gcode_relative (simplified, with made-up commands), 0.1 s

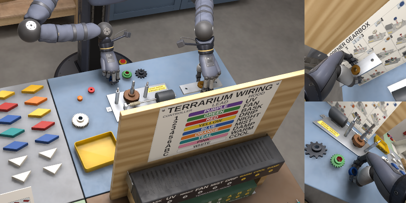R 455 -135 15, 0 0 -100, 100 -8 0, 25, tips 14 26 125, 24 67 125, 6 65 126, -10 43 56, -22 42 51. L 768 102 222, 2 0 -100, -100 7 -2, 39, tips 15 -19 124, 24 -72 126, 7 -73 125, -10 -43 56, -22 -42 51. Camera 1674 -745 1571, -52 36 -78, 43 89 13

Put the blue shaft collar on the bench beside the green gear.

T1 G91 G1 X0.0 Y0.0 Z0.0 A0.0 B0.0 C0.0 S29.7
T1 M100 (thumb) 0.1 -1.4 0.0
T1 M100 (index) 0.2 1.6 -0.1
T1 M100 (middle) 0.0 1.7 0.0
T2 G91 G1 X0.0 Y0.0 Z0.0 A0.0 B0.0 C0.0 S24.1
